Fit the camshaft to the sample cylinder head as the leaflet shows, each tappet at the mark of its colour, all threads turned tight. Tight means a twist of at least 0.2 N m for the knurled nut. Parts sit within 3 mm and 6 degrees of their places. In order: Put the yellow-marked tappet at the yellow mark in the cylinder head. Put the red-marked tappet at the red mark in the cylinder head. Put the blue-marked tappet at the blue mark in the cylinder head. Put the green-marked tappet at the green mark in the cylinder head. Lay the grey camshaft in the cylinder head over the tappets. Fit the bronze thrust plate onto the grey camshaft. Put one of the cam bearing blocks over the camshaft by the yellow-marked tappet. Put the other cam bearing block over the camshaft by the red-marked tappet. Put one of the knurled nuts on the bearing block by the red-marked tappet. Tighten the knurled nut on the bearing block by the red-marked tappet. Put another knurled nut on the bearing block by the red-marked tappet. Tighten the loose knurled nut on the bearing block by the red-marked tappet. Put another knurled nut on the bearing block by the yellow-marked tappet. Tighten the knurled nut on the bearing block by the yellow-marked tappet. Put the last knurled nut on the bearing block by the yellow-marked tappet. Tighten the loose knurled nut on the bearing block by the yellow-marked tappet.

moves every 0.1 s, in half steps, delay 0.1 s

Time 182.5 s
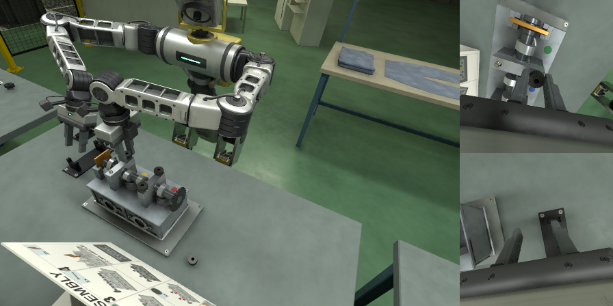C543 R387641396481590462410500544049e358576476 L437626376500600500546500589025e509580368

L502504500500614500500
L502504500500614500500
L502504500500614500500
L502504499500614500500
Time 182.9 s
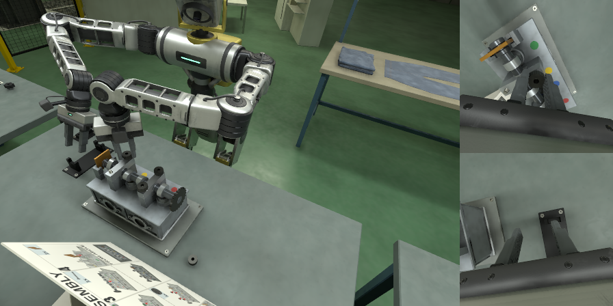C543 R387641396481590462410500544049e358576476 L437626376500600500597500523025e509580368

L502504499500614500500
L502504499500614500500
L502504499500614500500
L502504499500610500500
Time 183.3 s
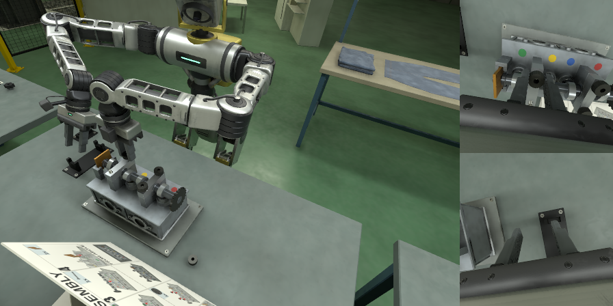C543 R387641396481590462410500544049e358576476 L437626376500600500581500441025e508580368

L500504498500592500500
L500504498500570500512
L500504498500540500500
hold
